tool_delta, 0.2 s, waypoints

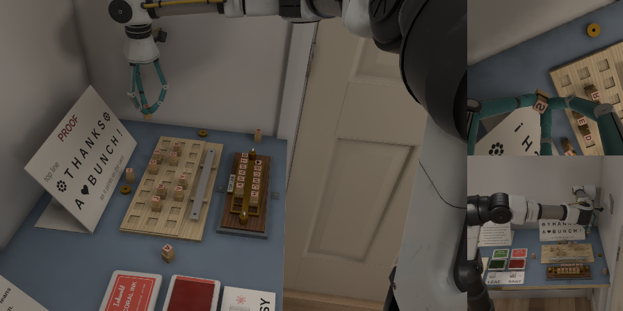R -198 573 866, 1 100 0, 50 0 -86, 9, tips 0 -19 199, 6 4 200, -5 4 199. Base. Camera 691, 3 64 77, 100 -5 0

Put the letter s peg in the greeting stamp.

R491542500500499501491t500513496i494491496m505491497 B500500500
